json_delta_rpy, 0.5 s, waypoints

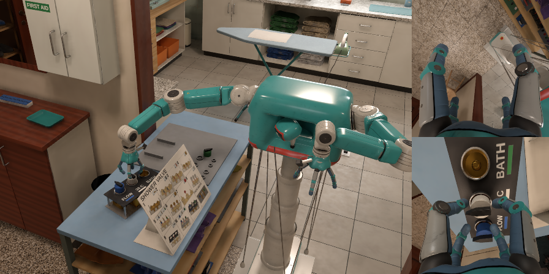R 384 -684 151, 0 -1 -100, 92 40 0, 57, tips 0 -35 124, 35 0 123, 0 35 123, -35 0 123. L 396 141 390, 0 0 -100, 0 -100 0, 126, tips 0 73 123, 73 0 123, 0 -73 123, -73 0 123. Base. Camera 1634 194 1348, -77 -31 -55, -39 92 2

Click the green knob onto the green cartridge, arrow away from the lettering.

{"right": {"position": {"x": 0.6, "y": 0.3, "z": 9.1}, "rotation": {"roll": -0.1, "pitch": 0.1, "yaw": -27.0}, "thumb": {"thumb_x": 0.0, "thumb_y": 0.3, "thumb_z": -0.1}, "index": {"index_x": 0.1, "index_y": 0.0, "index_z": -0.1}, "middle": {"middle_x": 0.0, "middle_y": -0.3, "middle_z": -0.1}, "ring": {"ring_x": -0.1, "ring_y": 0.0, "ring_z": 0.2}}, "left": {"position": {"x": 0.2, "y": 0.0, "z": -0.1}, "ring": {"ring_x": -0.1, "ring_y": 0.0, "ring_z": 0.0}}, "base": {"forward": 0.1, "left": 0.0, "turn_left": 0.0}}
